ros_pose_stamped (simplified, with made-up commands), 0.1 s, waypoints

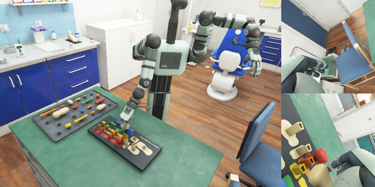R 524 -303 104, -8 -18 -98, 84 -54 3, 19, tips 13 17 104, 13 59 105, 6 38 53, -8 36 47. L 436 354 428, 0 0 -100, -100 0 0, 81, tips 13 10 103, 18 -89 104, 3 -89 105, -11 -90 102. Base. Camera 1260 -281 796, -84 7 -54, 5 100 5
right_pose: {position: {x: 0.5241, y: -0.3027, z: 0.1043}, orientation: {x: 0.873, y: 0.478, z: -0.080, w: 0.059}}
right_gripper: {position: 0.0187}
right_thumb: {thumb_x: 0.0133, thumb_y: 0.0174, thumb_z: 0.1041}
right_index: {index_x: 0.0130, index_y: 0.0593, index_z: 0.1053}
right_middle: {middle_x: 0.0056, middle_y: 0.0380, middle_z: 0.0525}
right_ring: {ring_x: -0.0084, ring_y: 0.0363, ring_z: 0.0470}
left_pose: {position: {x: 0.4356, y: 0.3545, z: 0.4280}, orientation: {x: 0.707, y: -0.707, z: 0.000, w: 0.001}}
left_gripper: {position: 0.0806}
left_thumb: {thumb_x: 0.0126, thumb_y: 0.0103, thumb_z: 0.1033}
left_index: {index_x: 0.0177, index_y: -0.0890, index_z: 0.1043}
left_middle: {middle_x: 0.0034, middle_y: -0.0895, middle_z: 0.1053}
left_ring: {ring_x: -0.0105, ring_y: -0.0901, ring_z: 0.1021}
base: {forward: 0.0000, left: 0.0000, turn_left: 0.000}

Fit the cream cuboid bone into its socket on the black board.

right_pose: {position: {x: 0.5463, y: -0.2536, z: 0.0943}, orientation: {x: 0.917, y: 0.386, z: -0.081, w: 0.052}}
right_gripper: {position: 0.0039}
right_thumb: {thumb_x: 0.0137, thumb_y: 0.0311, thumb_z: 0.1013}
right_index: {index_x: 0.0145, index_y: 0.0460, index_z: 0.1022}
right_middle: {middle_x: 0.0056, middle_y: 0.0370, middle_z: 0.0539}
right_ring: {ring_x: -0.0084, ring_y: 0.0365, ring_z: 0.0471}
left_pose: {position: {x: 0.4357, y: 0.3534, z: 0.4281}, orientation: {x: 0.707, y: -0.707, z: 0.000, w: 0.001}}
base: {forward: -0.0001, left: 0.0000, turn_left: 0.001}
